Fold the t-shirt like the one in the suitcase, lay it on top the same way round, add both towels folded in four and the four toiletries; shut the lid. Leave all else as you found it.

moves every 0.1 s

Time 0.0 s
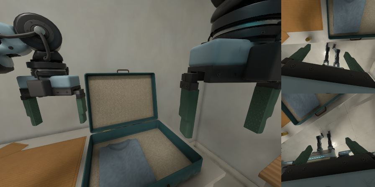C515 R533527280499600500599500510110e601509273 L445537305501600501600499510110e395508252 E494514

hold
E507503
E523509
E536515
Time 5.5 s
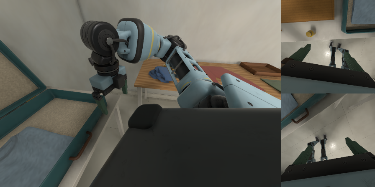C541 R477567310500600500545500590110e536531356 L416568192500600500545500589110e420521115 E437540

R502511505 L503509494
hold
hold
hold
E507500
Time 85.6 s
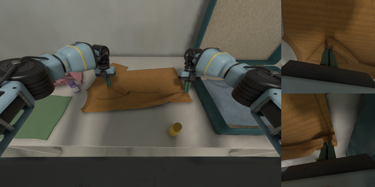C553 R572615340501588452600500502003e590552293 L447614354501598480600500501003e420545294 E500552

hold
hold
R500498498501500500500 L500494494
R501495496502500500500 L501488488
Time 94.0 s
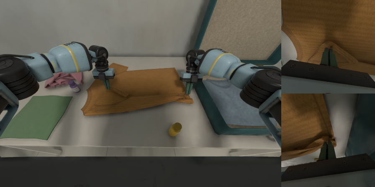C553 R574616337501588452600500501003e595551291 L448613347501598480600500502003e412543292 E500552

R499505506 L499513514
R500504505 L499511511
R500503504500500501500 L499508508
L500504505
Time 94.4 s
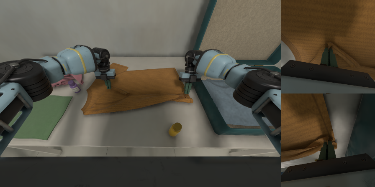C553 R573618339500588452600500501003e591552293 L447617352501598480600500502003e419547293 E500552

R500500501500500500500
L500500500
hold
R500500500500500500527 L500500500500500500528
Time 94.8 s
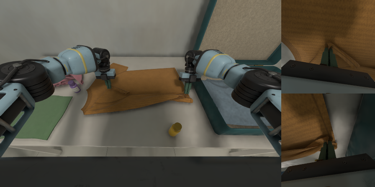C553 R573618340500588452600500501003e590552293 L447618353501598480600500502003e419547294 E500552

hold
hold
hold
hold
hold
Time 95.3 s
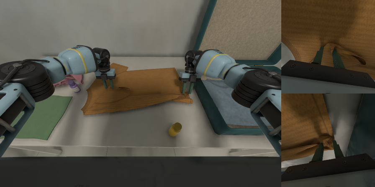C553 R573618340500588452600500501030e590552293 L447618353501598480600500502031e419547294 E500552

R499492505502500500500 L500491505502500500500
R498483510506500500500 L499482510503500500500
R497474515510500499500 L498473512506500500500
R497471517513500499500 L496470510508501500500
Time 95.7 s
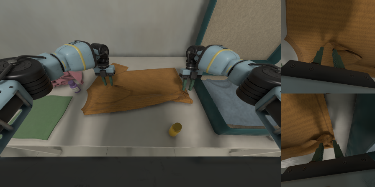C553 R573613343500590457600500502030e593548292 L447613355500599483600500502031e419543294 E500552

R496469518515500500500 L493469508510500500500
R497471517516500500500 L492471507512500500500e475475492
R497473517516500500500 L492472506512500500500
R497475516516500500500 L492474505512500500500
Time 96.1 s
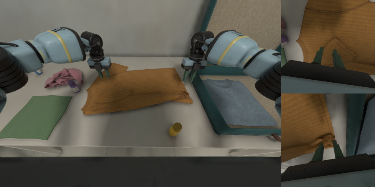C553 R571600350501598478600499502030e600540290 L444599359500600499600500501031e409533290 E500552

R498476515516500500500 L491476506512500500500
R498478514516500500500 L491478506512500500500
R498481514516500501500 L490480506512500500500
R499484512516500500500 L490483506512500500500
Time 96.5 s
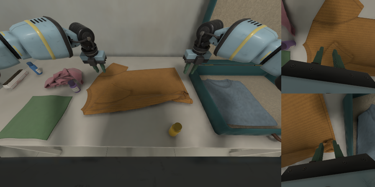C553 R570589357500600505600500502030e606535286 L440588361499598519600500501031e400527285 E500552

R500488509513500500500 L491489505510500500500
R500492505509500500500e509494494 L494493504507500500500
R500497503505500500500 L497497502
hold
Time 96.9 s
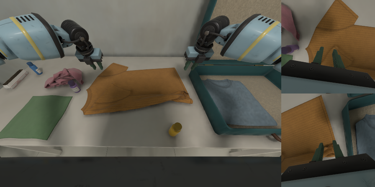C553 R570585360500598519600500502030e611533284 L437585363499596530600500501031e395526282 E500552

hold
hold
B501500500
B509500500
B523500500
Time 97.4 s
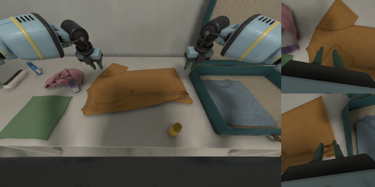C553 R569585360500598520600500502030e611533285 L437584363499595530600500501031e395526283 E500552

B538501500
B549501501
B555501501
B554501500
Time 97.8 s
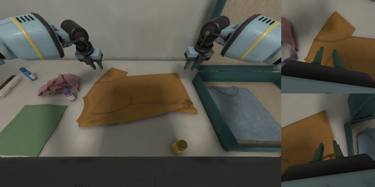C553 R569585360500598520600500502030e611533283 L437585363499596530600500501031e395526282 E500552

B548501500
B536501500
B521500500
hold
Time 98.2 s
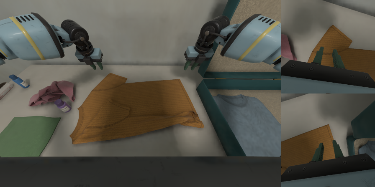C553 R570585360500598519600500502030e611533282 L437585362499596529600500501031e395525281 E500552

hold
hold
hold
hold
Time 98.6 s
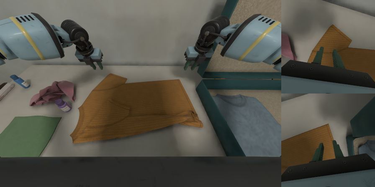C553 R569585360500598520600500502030e611533284 L437585363499596530600500501031e395526283 E500552

hold
hold
hold
hold
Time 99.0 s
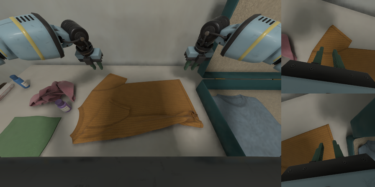C553 R569585360500598520600500502030e611533284 L437585363499596530600500501031e395526283 E500552

hold
E500505
E500512
E500513
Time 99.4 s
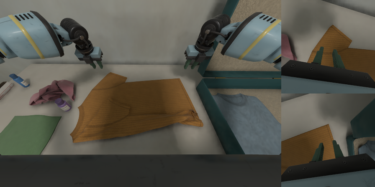C554 R569585360500598520600500502030e611533284 L437584363499596530600500501031e395525283 E500553

hold
hold
hold
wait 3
R500500501 L500501501
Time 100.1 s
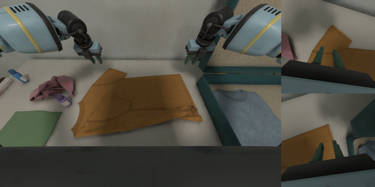C556 R569584361500598520600500502030e611532284 L437584364499596530600500501031e395525283 E500554

R499503504 L501504507501499500500
R498507508500499500500 L502508515501498499500
R498512513 L502513523502498499500
R498516517500498499500 L502517528503497499500
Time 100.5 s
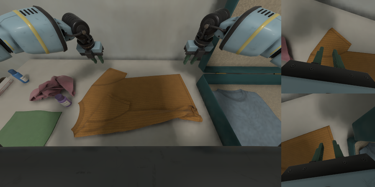C556 R569586364500598520600500503030e608533286 L437587369499595531600499503031e399527286 E500554

R497519517500498499500 L502520529503496499500
R497520516500498500500 L503520527503496498500
R498521514500498500500 L502521524504497498500
R498521513501498500500 L502522522504497499497
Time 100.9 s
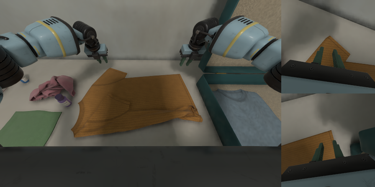C556 R568595371500598519600499506030e601538290 L438595381500594535600497509031e408534291 E500554

R498523511501498499500 L501523519504496499497
R499524510 L502523517503496499500
R500525507500499500500 L501523514503497499500
R500525506500498500500 L501524511503498499500
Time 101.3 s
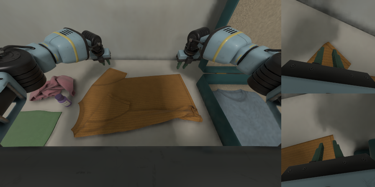C556 R567605375500598520600499508030e595543293 L439605388499592539599495514028e417542294 E500554

R500528505 L500526508
R499529504 L500526506
R500525503 L500522504
R500518501 L500516502
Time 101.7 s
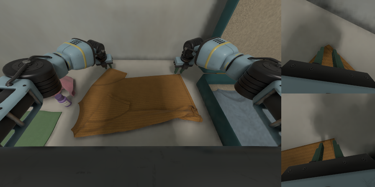C556 R567617377500598519600498510030e591549294 L439616391499591540599494514028e424550295 E500554

R500509500 L500508500
hold
L499500500
hold
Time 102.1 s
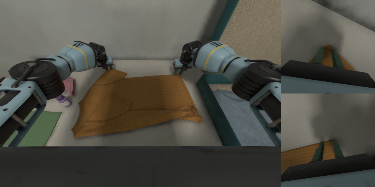C556 R567619377500598520600498510030e590551294 L439618391499591541599494514028e425551295 E500554

hold
R500501499 L501501499500499501500
R500502498500500501500 L502502497500499503500
R501502497 L502502496500499504500
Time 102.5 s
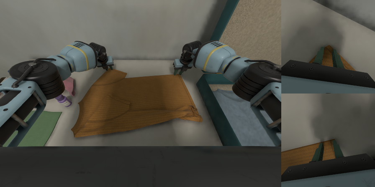C556 R567620377500598520600498510030e591551293 L439618391498591541599495515028e425551295 E500554

R501502497500501501500 L501503496499499504500
L500503497499499502500
hold
hold
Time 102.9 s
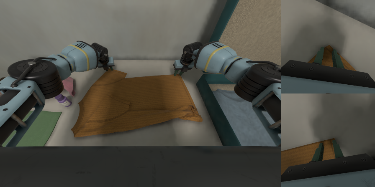C556 R567620376499598520600500509030e592551293 L439619390494591540599500516028e424550295 E500554

hold
hold
R500502500
R500503500 L500503499
R500504501
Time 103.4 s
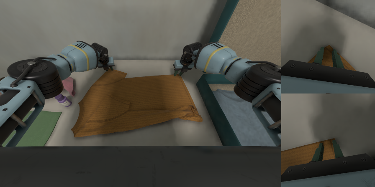C556 R567621376499598520600500509030e592551293 L439619390494591540599500517028e424550295 E500554

R499504501 L500504499
R500504500 L500504500
R500505500500500500496 L500504500500500500497
hold
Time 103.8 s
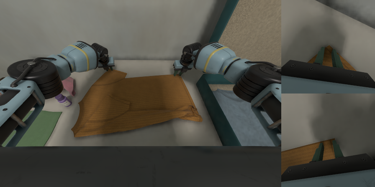C556 R567621376499598520600500509026e591552293 L439619390494591541599499517025e424550295 E500554

R500504500
R500504499500500500497
hold
hold
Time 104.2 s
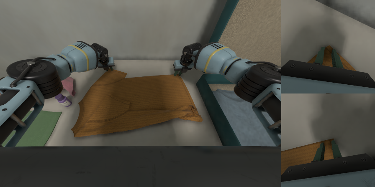C556 R567621376499598521600499509024e592551293 L439619390494591541599499517025e424550295 E500554

R500505500
hold
hold
R501504500499500500503
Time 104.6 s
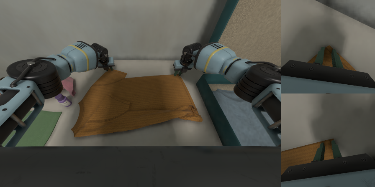C556 R567621376499598521600499509024e592552293 L439619390494591541599499517025e424550295 E500554

R500504500499500500497 L499504500499500500496
hold
L500504500499500500497
hold
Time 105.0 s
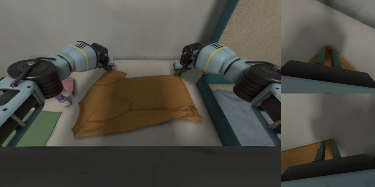C556 R567621376499598520600499509021e592552293 L439619390494591541599499517018e424550295 E500554

R501505500500500500497 L500504500500500500497
hold
R501504499499500500497
hold
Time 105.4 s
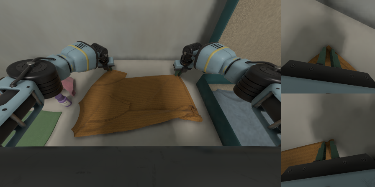C556 R567621376499598520600499509015e592552293 L439619390494591541599499517016e424550295 E500554

R500505500500500500497 L500504500499500501497
hold
L500504500499500500497
L500504500499500500494
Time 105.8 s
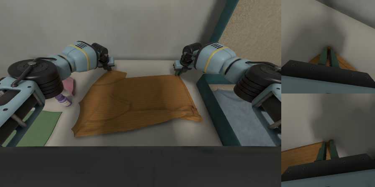C556 R567621376499598521600499509013e592552293 L439619390493591540599500517004e425550295 E500554

R500504500499500500497 L500505500
R500504500499500500506 L500505500500500500505
hold
R500505500 L499504500
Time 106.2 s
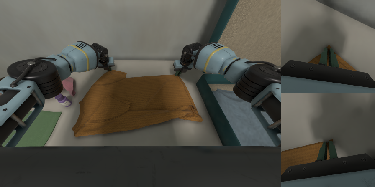C556 R567621376499598520600499509009e592552293 L439619390493591541599500517007e424550295 E500554

R501505500500500500505 L500504500499500500497
hold
hold
R501504500499500500500 L500504500499500500505
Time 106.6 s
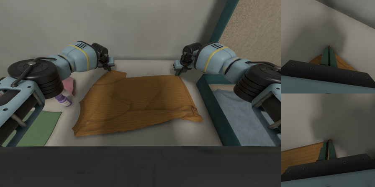C556 R567621376499598521600500509005e592552293 L439619390493591541599499517004e425550295 E500554

R501505500499500500490 L500505500499500500495
hold
hold
L499504500
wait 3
L500505500
R501504499
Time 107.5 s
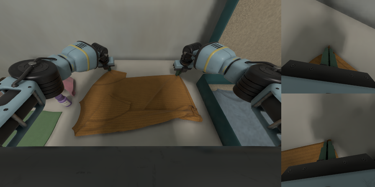C556 R567621376498598520600500509003e591552293 L439619390494591540599499517002e425551295 E500554

hold
hold
R500502498500500500500 L501501495
R499499495 L502496490
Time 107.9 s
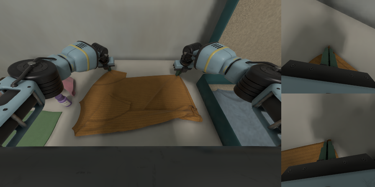C556 R567621376498598521600500509003e593551293 L440618389493591540599500517002e423550295 E500554

R498494493501500500500 L504489484500501500500
R498490491502500500500 L505482480
R498488490502500501500 L505480477
R499489490502500501500 L505481477
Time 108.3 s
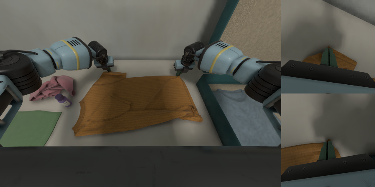C556 R566617372498597523600500509003e599549291 L442612381494591541599500516002e412542292 E500554

R499490491503500500500 L504481478
R499491491503500500500 L504481478499501500500
R500491490504500500500 L503481478
R501491489504500500500 L503481478500502500500
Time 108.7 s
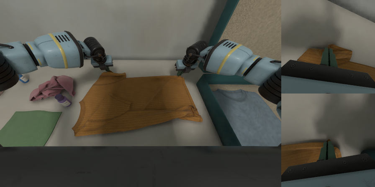C556 R566613368498596528600500509003e606546287 L443604371494591540599500515002e403535289 E500554

R501492489504500501500 L503481478
R502493490503500501500 L502482478
R502494492503500500500 L501485482499501500500
R501495494 L500489487
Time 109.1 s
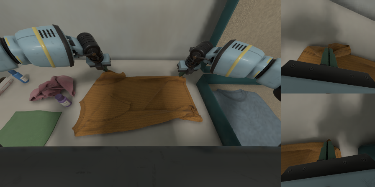C556 R566610363497594533600500509003e612545283 L444596362495591541599500513002e396529285 E500554

R501498497501500500500 L500495494
hold
hold
hold
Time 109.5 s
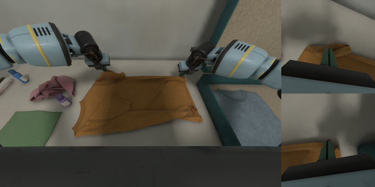C556 R567609363497594534600500509003e614544283 L444595361495591540599500513002e395528284 E500554

hold
hold
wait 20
R500497499501500500500 L500493497
R500493499502500500500 L501485494501500500500
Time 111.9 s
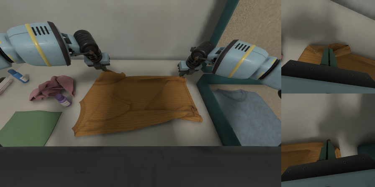C556 R566608362497594535600500509003e614544282 L444593360495591540599500513002e395528284 E500554

R501488498504500500500 L502477490502501500500e493485494
R502487496505500500500 L502474486
R503488494505500500500 L502475483501501501500
R502491493505499500500 L502479481
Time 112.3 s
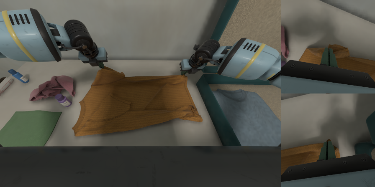C556 R567603360496591541600500509003e618543280 L446583354495590543599500511002e392522280 E500554

R502494491505500500500 L502484478501500500500
R503497489505500500500 L502487476501500500500
R503498485506500501500 L503490472
R504499483506500501500 L503492470
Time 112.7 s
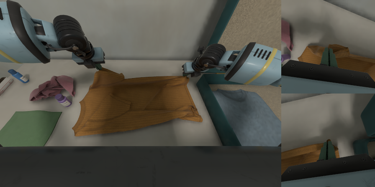C556 R568602355495587549600500509003e624542274 L447577343495590544599500511002e387519276 E500554

R504500484505500500500 L503496470499500500500
R503501487504500500500 L503499472498500500500e493494492
R502503489503500500500 L502507474497500500500
R502505490502500500500 L503514476496500499500
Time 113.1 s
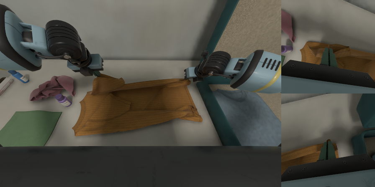C556 R569602349495584553600500510003e628543269 L448579331495591541599500512002e384517272 E500554

R503508490502500500500 L503521477496500499500
R503509491 L502524477496500500500
R503510492502500500500 L502526477496500500500
R502510493502500500500 L503525478496500499500
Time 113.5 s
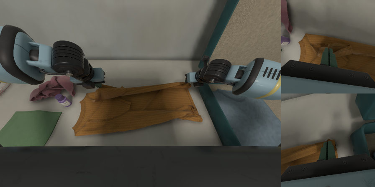C556 R571606345495583556600500510003e631545266 L449589321495593536599500512002e382521272 E500554

R502509493 L503524478496500499500
R502507493 L502522477496500499500e499505500
R502508493 L502522477496500500500e501506502
R501508493 L502521478496501500500e500509502
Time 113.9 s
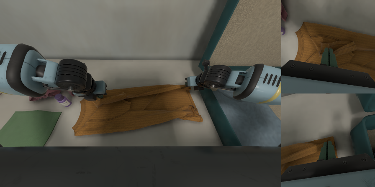C556 R571609343495583556600500510003e632546263 L450597312496595531599500512002e382524272 E500554

R501507494 L503522479496501499500
R501507494 L502521479496500499500
R502507495 L501518482496500500500
R501505496 L501512488
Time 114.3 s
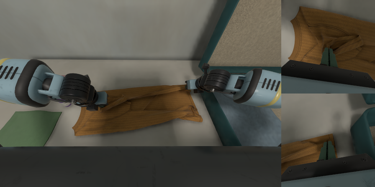C556 R572612340495583556600500510003e633548262 L451607303497597525599500511002e381529273 E500554

L501507494499500500500
hold
hold
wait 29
R501501499 L501502496499500500500
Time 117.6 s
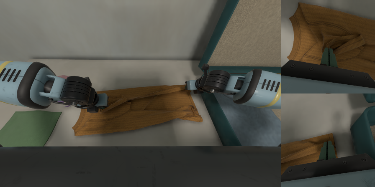C556 R572613340495583556600500510003e633548262 L451608302497597525599500511002e382530273 E500554

R501502498 L501504492
R501503497 L501506487498500500500
R500504496501500500500 L501508484498500499500
R500504496 L502509483498500499500
